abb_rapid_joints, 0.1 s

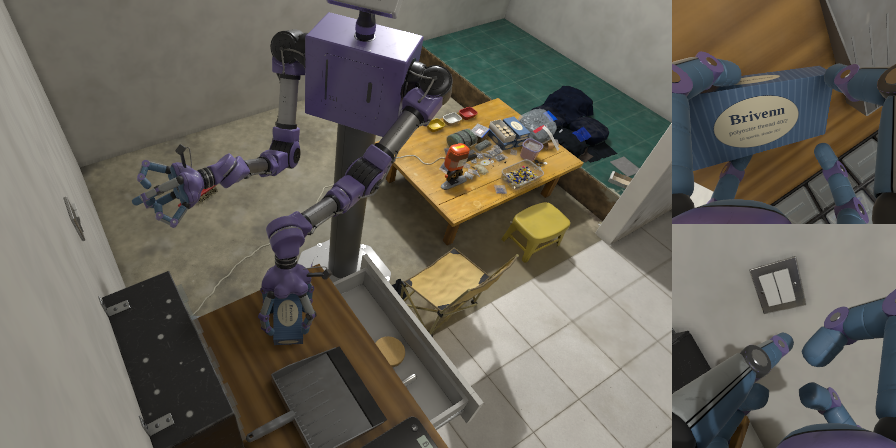R joints 21 -8 103 -46 -44 -160, 781 -345 449, 86 -49 10, -17 -48 -86, 14, tips 0 0 179, 34 0 132, 0 34 132, -34 0 132. L joints 54 -17 53 12 -110 -64, 815 117 215, 33 17 -93, 26 93 26, 114, tips 0 65 179, 68 0 179, -1 -68 179, -66 0 179. Camera 1441 464 1443, -62 -22 -75, -39 92 5
T_ROB_R: MoveAbsJ [21.1,-8.1,103.3,-45.8,-44.2,-160.3], vmax, fine, tool0;
T_ROB_R: g_MoveTo 14.4;
T_ROB_R: Set_thumb [0.0,0.3,179.0];
T_ROB_R: Set_index [34.3,0.0,132.3];
T_ROB_R: Set_middle [0.2,34.3,132.4];
T_ROB_R: Set_ring [-34.4,0.1,131.8];
T_ROB_L: MoveAbsJ [53.6,-17.0,53.3,12.1,-110.2,-63.7], vmax, fine, tool0;
T_ROB_L: g_MoveTo 113.6;
T_ROB_L: Set_thumb [0.0,65.2,179.1];
T_ROB_L: Set_index [68.2,0.4,179.1];
T_ROB_L: Set_middle [-0.5,-68.0,179.2];
T_ROB_L: Set_ring [-65.5,0.0,179.1];

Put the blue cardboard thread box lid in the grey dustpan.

T_ROB_R: g_MoveTo 14.9;
T_ROB_R: Set_thumb [0.0,-0.3,178.6];
T_ROB_R: Set_middle [0.1,33.6,132.5];
T_ROB_R: Set_ring [-34.5,0.0,132.3];
T_ROB_L: MoveAbsJ [54.9,-14.5,54.2,11.8,-107.3,-68.3], vmax, fine, tool0;
T_ROB_L: g_MoveTo 98.3;
T_ROB_L: Set_thumb [0.0,65.4,179.1];
T_ROB_L: Set_index [59.7,-4.6,178.2];
T_ROB_L: Set_middle [5.4,-59.5,178.2];
T_ROB_L: Set_ring [-66.0,0.0,179.2];
